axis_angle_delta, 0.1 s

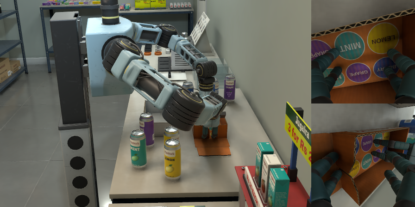R 400 -43 57, 10 73 -68, 10 67 73, 80, tips 19 -49 131, 19 47 132, -19 48 131, -19 -48 131. L 430 105 17, 0 0 -100, 37 93 0, 80, tips 19 48 131, 19 -48 132, -19 -48 131, -19 47 131. Base. Camera 25 -1410 699, 12 92 -36, 99 -14 -3

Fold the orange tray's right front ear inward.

right position: 0.1 2.5 0.0; rotation: 0.98 -0.21 0.00 3.1; gripper: 8.0; thumb: 0.0 0.0 0.0; index: 0.0 0.0 0.0; middle: 0.0 0.0 0.0; ring: 0.0 0.1 0.1
left position: -0.2 0.1 -1.0; rotation: 0.91 0.24 0.34 0.2; gripper: 8.4; thumb: 0.1 0.0 0.1; index: 0.0 -0.4 0.0; middle: 0.0 0.0 0.0; ring: 0.0 0.3 0.0
base: 0.0 0.0 0.0
